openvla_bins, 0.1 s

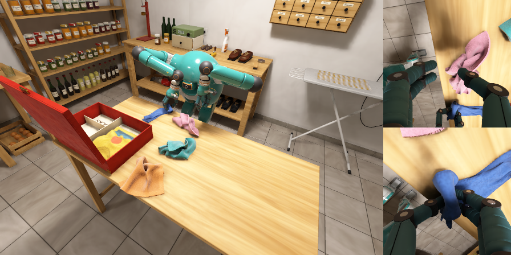R -158 -134 1244, -31 81 51, -86 -1 -51, 5, tips 0 -9 140, 12 13 143, -12 12 143. L 62 -124 1070, -5 77 64, -65 46 -61, 35, tips 0 27 145, 12 -25 147, -12 -26 147. Base. Camera 714, 5 -78 -63

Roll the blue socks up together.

129 128 129 127 129 131 0 128 125 130 128 130 129 128 130 129 128 128 128 128 128 128 70 128 128 128 128 128 128 128 128 128 128 128 128
